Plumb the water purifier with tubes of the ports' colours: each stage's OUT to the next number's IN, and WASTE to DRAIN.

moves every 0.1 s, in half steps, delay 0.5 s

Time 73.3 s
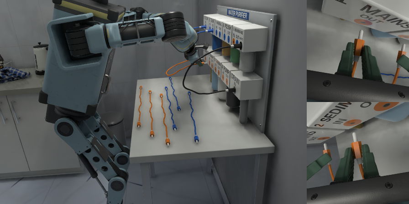C522 R554594605545569556504561421015e512529503 L556592629548583471502466406015e467530688

R518498496500504498500
hold
hold
hold
R534498491500506496500 L524496504500496494500
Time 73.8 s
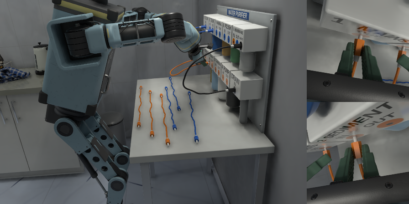C522 R560594605546569556504561421015e512530504 L561592630549582471502466406015e471530686

R552496487500510494500 L534492505500496492500
R564496483500512490500 L542490505500494490500
R570496481500514488500 L548490507498494486500e512496492
R566496483498514488500 L542490507e506496496
L542492507500496486500e502496498
R560498485 L540492507500496488500
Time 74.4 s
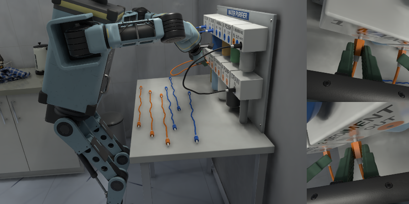C522 R561594605547569556503562421015e512530505 L561592630549582471502466406015e472530685

R558496485500510492500 L538492507500498492500
R558496485500508494500
hold
hold
R528500492500506496500 L520496502500498496500
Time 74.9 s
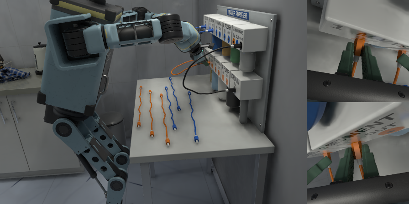C522 R562594605549568554502561421015e511531506 L562592630551581472503465406015e473530684

R502502500500500500500 L502500500500500500500
R496502500 L498500498
R498502500500500500510 L500500498500500500510
R498502500
hold
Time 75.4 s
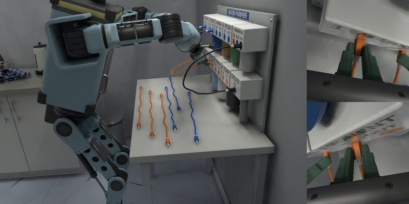C522 R562594605548569554502561421015e511531506 L562592630551581472503465406015e473530685

hold
R498494498 L496496502
R482480486e502474478 L482478508
R464468471500502500503 L466462517500498500503
R447480453496510504500 L449468533502490502500
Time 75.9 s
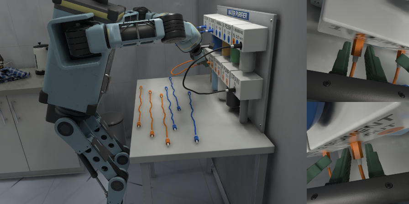C522 R562594605548569555502561421025e512531505 L562592629550582472503465406025e472530685

R437504441494520508500 L439490549504482504500
R433534431488534512500 L437522565504468506500
R431554425484546516500 L437542573506458508500
R427552421484550518500 L431538571508452510500
R425538419484552520500e500498504 L425520563508450510500
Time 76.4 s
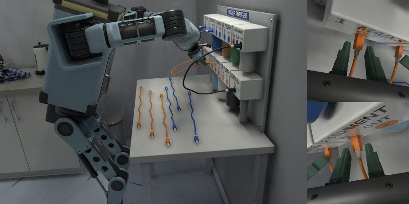C522 R558590602548569554502561421028e512526501 L558588631551582472504465406026e467529688

R425526419482554520500e498492512 L421508553508448508500
R429522423480552518500e498496514 L421506547508448510500
R437524427482552518500e500506512 L423512539508448510500
R447528431482552520500 L427522531508448512500
R459528435482552520500 L434528519510446512500
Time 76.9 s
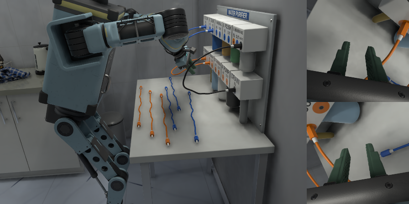C522 R540598583553579530469551419028e513526495 L541593648551586492535471411028e451532695

R469528441482552520500 L440534511510444512500
R475536446482552520500 L450546501508444512500e554496489
R479538454482550518500 L464552491508446510500
R485544464484548518500 L492560482508448510500
R490548472486546516500 L516570472508450510500
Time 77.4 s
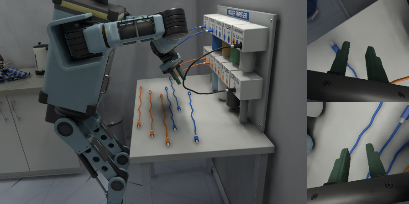C522 R523605563544589492427530438028e513526497 L520596660539589521575482436028e440534697

R496544482488538514500 L529562468506458508500
R498532492490526510500 L528546472504470506500
R498516498496514504500 L516524484502486502500
L506508496500496500500
R500500500 L500500500
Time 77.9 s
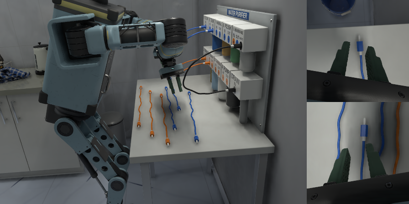C522 R516614549517591462403508476028e513535498 L509609659513590542598495480028e457534693

hold
hold
hold
hold
L500498502
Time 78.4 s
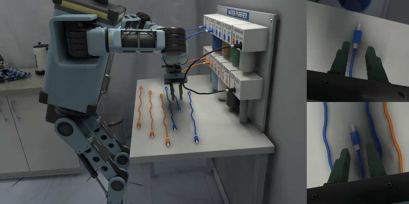C522 R516621547501588453400500497028e512542501 L514619654498588547600500503028e474538684

hold
hold
hold
L498494518
L497490534
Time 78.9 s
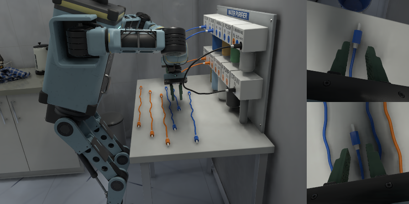C522 R516622547501589454400500497028e512542501 L514619654498588547600500503028e474538684

L500492528e482490512
Le498490502
hold
hold
R504514488498498500494 L498516486500500500494
R506528478 L496534474500498500500
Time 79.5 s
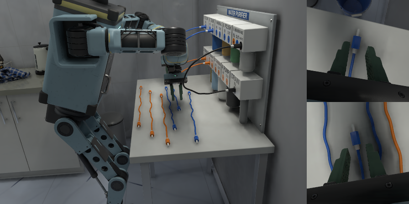C522 R516622547502589454400500497028e512542501 L514618658498588547600500503028e471538686

R506522482 L498536484
R504510492 L500528504
R500514494 L500524514
R498524488 L498524514
R500524488 L500520510
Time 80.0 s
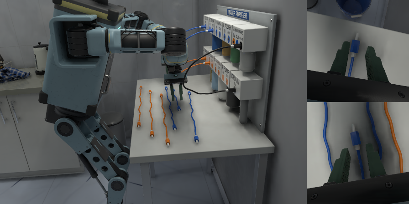C522 R516622546502588453400500496026e512542500 L514619658499588547600500503027e471537686

R502518490 L500514508
R500510494 L500508506
R500504498 L500504504
hold
hold
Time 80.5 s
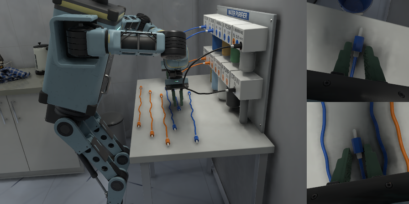C522 R517628542502588453400500496022e512545498 L514627658498588547600500504022e473540684

R500502500500500500478 L500500500500502500478
hold
hold
hold
R500500500 L500498500
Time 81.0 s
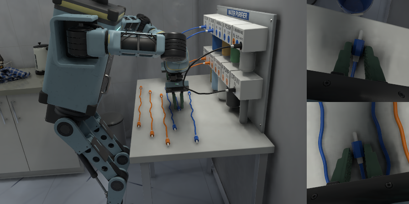C522 R517630541502588453400500496022e512547498 L514629659498588547600500504022e473541684

R500486500 L498484498
R498468500 L498468498
R496450502 L496452496
R492444504 L494444498
R494452504 L496452498
R496470502 L498470498502498500500
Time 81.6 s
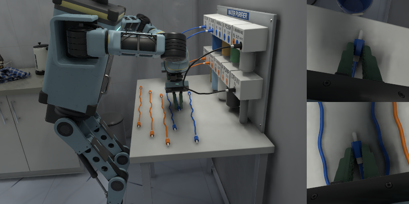C522 R517630541502588453400500496015e512547498 L514629659498588547600500504015e473541684

R498486500 L498486498
L500494498500500500500
hold
hold
hold
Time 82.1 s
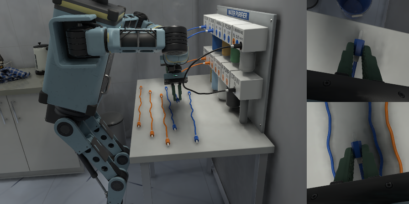C522 R516619541502588453400500496015e513540496 L513617659499588547600500503015e469537687

R494486508500488500500 L490472502500512500500
R484468514500474500500 L478440502500528500500
R476450520500464500500 L468410499500540500500
R476440520500458500500 L468394495500544500500e430468529
R482426516500454500500e498440502 L486384490500544500500
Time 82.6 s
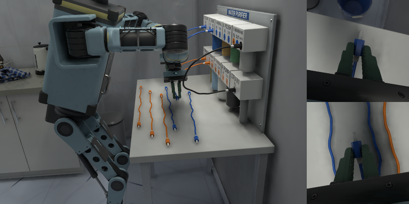C522 R515617541502588453400500496015e513539495 L513615658498588547600500504015e469537687

R490416506500454500500e494430496 L504380482502540502500
R498406502500454500500e488410488 L520378474502536502500
R502406498498456502500e484406482 L530382470500534502500
R504402496498456502500e483416468 L537384469500532500500
R506402494500458500500e483434458 L541386467500530500500
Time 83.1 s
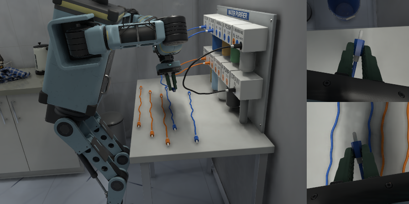C522 R511605545516588456406500467015e513532497 L506594658514588545596499473015e456531693

R514398496500456500500e481440456 L547388457500532500500
R522402498498456502500e479450452 L551400447502534500500e548454471
R538398505500456500500e479456454 L559410433502540500500
R552408509500456500500e483470454 L561432417500544500500
R570416515500460500500e487478468 L564456401498548498500
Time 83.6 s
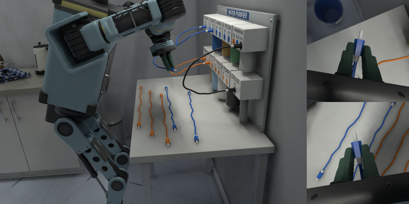C522 R511579545533588466428500431015e510509493 L513562651527588538582500442015e454522693

R580438521500466500500e494492484 L562492395500550500500
R584458525500468500500 L562514399500548500500
R582476529500468498500 L559522409500544500500
R576496531500468498500 L555528421498540500500
R568512531500470498500 L549534433498538500500
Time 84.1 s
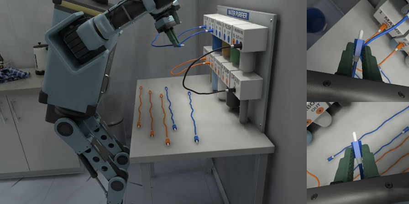C522 R521553546544588482462500408015e505496480 L528538632539588526555500417015e467508684

R558518529500472500500 L543534449500532498500
R546518525500478500500 L537530461500524498500
R526512514500488498500 L520518478500514500500
hold
R498500500500498500500 L498500500
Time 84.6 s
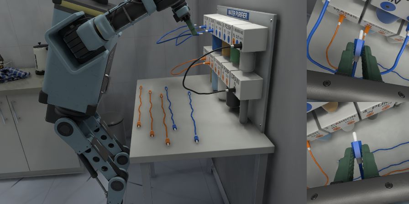C522 R542546554547588496490500400015e505498479 L543542608546589508517500401015e482505671

hold
R500500500
hold
hold
hold
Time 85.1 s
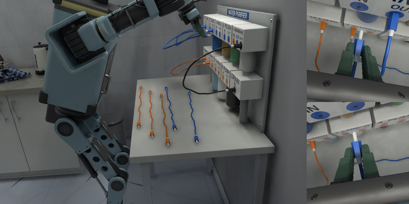C522 R550549558548588502504500400015e507503481 L550547601547588501502500400015e488508667

R522498490500498500500 L518500512
R542496481500496500500 L538500521
R544498485 L540502517
R532500495 L530500504
R520500500 L518498500
R514500500 L514498500
